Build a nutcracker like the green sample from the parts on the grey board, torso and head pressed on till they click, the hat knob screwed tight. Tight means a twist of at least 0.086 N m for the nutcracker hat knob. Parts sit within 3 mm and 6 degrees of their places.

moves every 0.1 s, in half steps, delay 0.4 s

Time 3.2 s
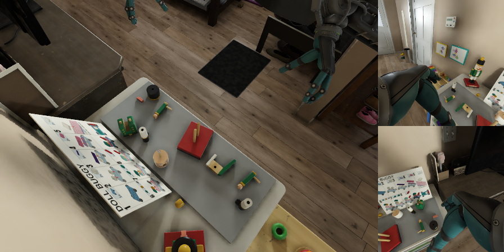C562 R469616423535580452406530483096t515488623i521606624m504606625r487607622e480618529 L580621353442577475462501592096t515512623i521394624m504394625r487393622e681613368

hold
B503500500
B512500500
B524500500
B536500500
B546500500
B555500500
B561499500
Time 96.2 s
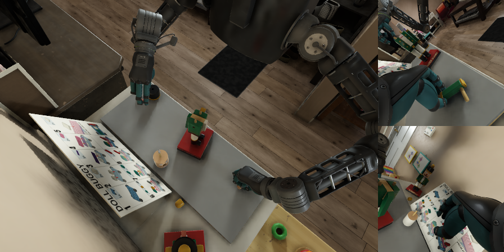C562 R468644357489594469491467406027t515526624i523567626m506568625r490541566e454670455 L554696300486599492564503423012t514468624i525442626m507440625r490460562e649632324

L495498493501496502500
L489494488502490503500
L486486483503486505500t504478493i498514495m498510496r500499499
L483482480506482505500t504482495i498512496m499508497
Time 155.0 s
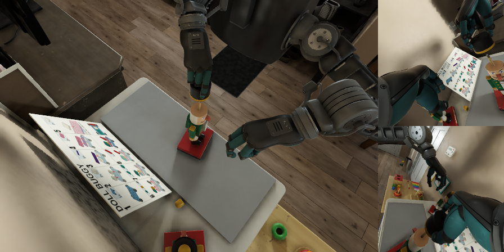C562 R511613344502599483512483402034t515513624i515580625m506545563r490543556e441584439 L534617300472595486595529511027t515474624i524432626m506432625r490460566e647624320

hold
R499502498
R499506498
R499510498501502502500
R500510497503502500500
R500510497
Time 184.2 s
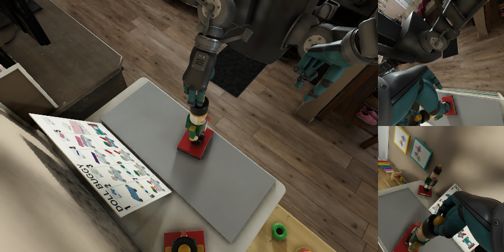C562 R511624344500600501450501413019t515529624i524563625m506563625r490542559e461561431 L572602334470591472498470405025t515480624i515425626m506456574r490460566e662583341

R502500499500606500500
R502500499503598500500t502505499i499498499m500498499
R502500499503580500500t501501500i500499500m500499500e552508473
R500500500502546499500t500498500i500502500m500502500
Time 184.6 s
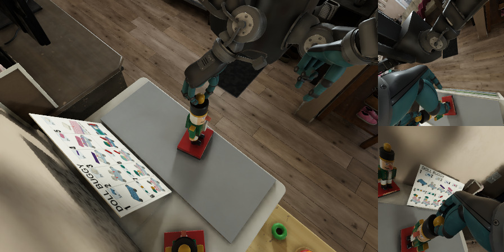C562 R511624344500600500403500475019t514529624i524563625m506563625r490542559e478559419 L573602334470591472498470405025t515480624i515425626m506456574r490460566e662583341

R500498500500498500500t500496500i500504500m500504500
R498498501502454499500t500495500i500506500m500507500r500500501e465506510
R498498501502420499500t501496500r500499504e440506522
R498500501499400498500t501499500m500503500r500499505
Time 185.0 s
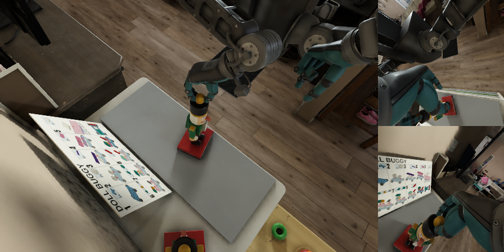C562 R511624344499600500410499543020t514528624i524563625m506563625r490542559e486567408 L573602334471591472498470405025t515480624i515425626m506456574r490460566e662583341

R500500500500394500500r500499505e435482550
R500500500500394500500r500499503
R502498499500394500500r500499502
R500500500502394499500
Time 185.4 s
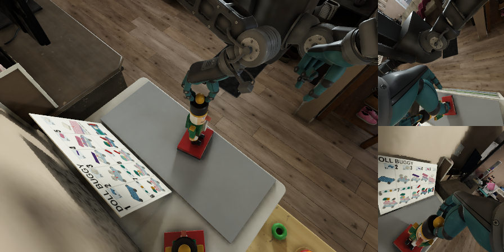C562 R511623344500600501402500519031t514523625i524569625m506570626r490542560e481567410 L573602334470591472498470405025t515480624i515425626m506456574r490460566e662583341

R498500501502396499500
R498500501500396500500
R500500500499394498500
R500502500500396497500e440566537
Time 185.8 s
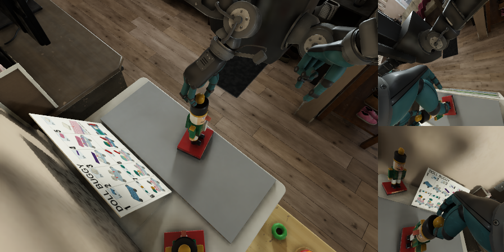C562 R511623343500600500418500443031t515523624i524570625m506570626r490540565e466566420 L573602334470591472498470405025t515480624i515425626m506456574r490460566e662583341

R500502500502400499500
R499500498502402499500
R499500498502406499500e481558494
R499500498500408497500
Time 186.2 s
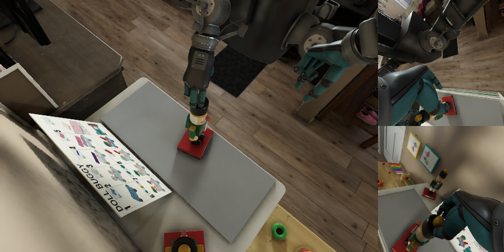C562 R511623344499600500481500402031t515523624i524570625m506570626r490540566e449577430 L572602334470591472498470405025t515480624i515425626m506456574r490460566e662583341

R499500498502402499500e509556460
R499502498500396500500
R502500499500394500500
R502502499500396500500t500501500i500499500m500499500e551524430
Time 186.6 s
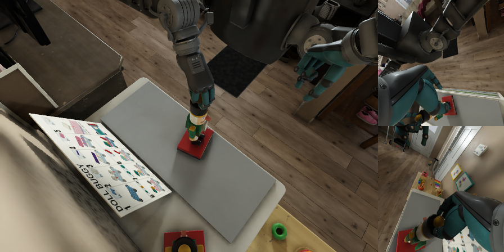C562 R511623344499600501551501414031t515523624i524570625m506570626r490540566e442591432 L573602334470591472498470405025t515480624i515425626m506456574r490460566e662583341

R502500499500412500500
R500500500501432502500t500503500i500498500m500498500
R500500500501460502500t500505499i499498499m500498499
R500500500t500501500i500499500m500498500
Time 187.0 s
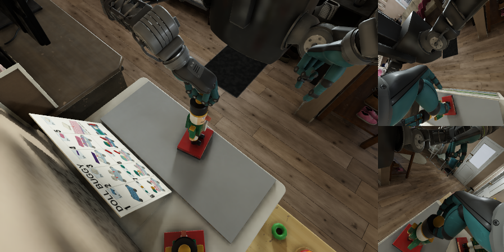C562 R511623343500600500596500471031t515523624i524570625m506570626r490540566e446602422 L572602334470591472498470405025t515480624i515425626m506456574r490460566e662583341

R498500501498498501500m500499500
Rt500502500i500498500m500497500
Rt500504500i500495500m500495500
Rt500505500m500495500
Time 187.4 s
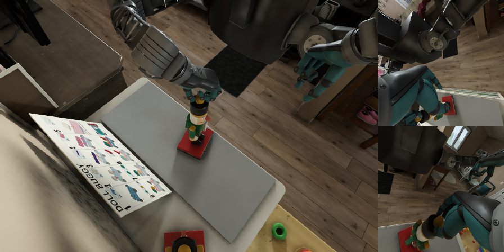C562 R511623343501600500598499521026t515526624i524568625m506568625r490540566e455603411 L573602334470591472498470405025t515480624i515425626m506456574r490460566e662583341

Rt500499500i500496500m500495500
Rt500503499i499499499m500499499
Rt501507498i499498499m500498498r500501498
Rr500500497
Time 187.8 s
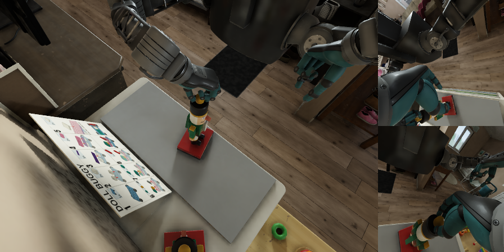C562 R511623343500600500597500523022t515528624i524565625m506565625r490540566e455603411 L572602334470591472498470405025t515480624i515425626m506456574r490460566e662583341

Rm500497499r500500497
Rt500506499i500497499r500500497
Rr500500497
Rr500500497
R500500500500502500500
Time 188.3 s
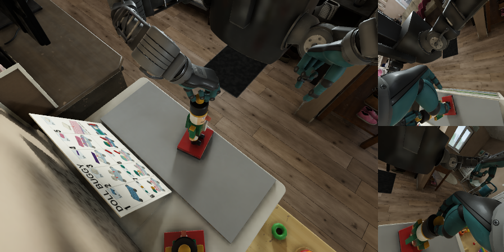C562 R511623343500600500597500522020t515529624i524564625m506564625r490540563e455603411 L572602334470591472498470405025t515480624i515425626m506456574r490460566e662583341

R500502500500518500500r500501498
R500504500500540500500e470496531
R500504500500568500500
R498504501500590497500
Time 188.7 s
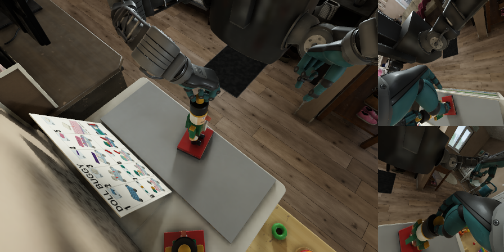C562 R511623343500600500598500522019t515530624i524564625m506564625r490540560e455603411 L572602334470591472498470405025t515480624i515425626m506456574r490460566e662583341

R498504501500602497500e448474573
R500502500499606498500
R501502502499602498500
R501502502499596498500
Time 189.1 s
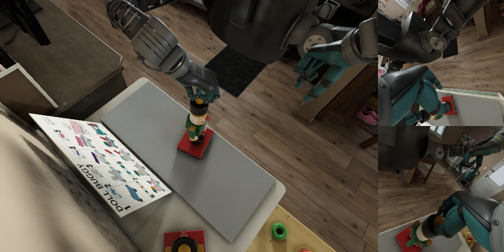C562 R511624343499600500599501485019t515530624i524564625m506564625r490541558e450602417 L572602334470591472498470405025t515480624i515425626m506456574r490460566e662583341

R500500500499592498500e508430529
R500500500499592498500
R500500500500594497500e536424499
R502502499502600499500
